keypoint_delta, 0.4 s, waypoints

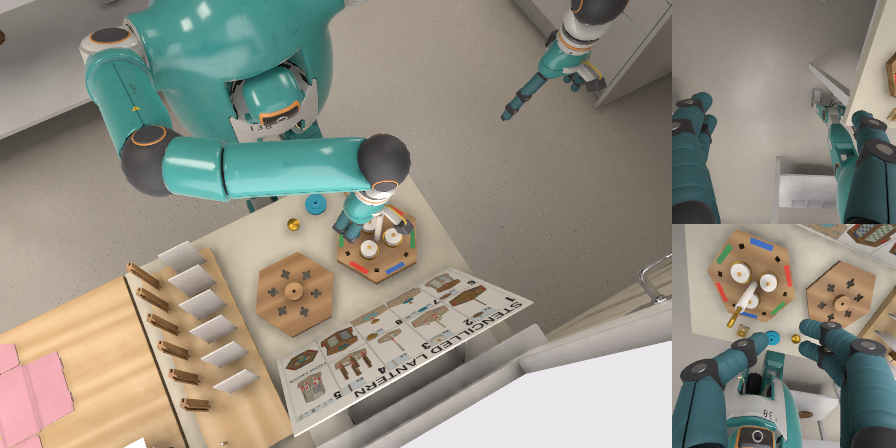R 18 795 318, -11 99 6, -66 -3 -75, 28, tips 0 -23 145, 12 22 147, -12 22 147. L 362 778 555, 0 100 0, -88 0 -47, 126, tips 0 75 145, 12 -74 147, -12 -74 147. Base. Camera 1885, -3 93 36, 100 3 0

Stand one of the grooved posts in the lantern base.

R392509399519500496503501499t500500500i500500500m500500500 L500500499 B500500500
